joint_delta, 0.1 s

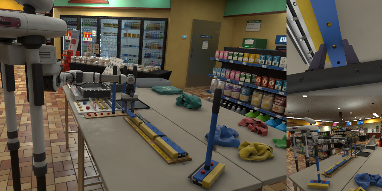R joints -41 84 89 85 95 91 70, 814 -11 92, -2 0 -100, -92 39 1, 37. Torso joints 675. Base. Camera -286 -1088 583, 73 64 -24, 66 -74 6

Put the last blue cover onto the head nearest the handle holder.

R579507496400499496526463 B500500500
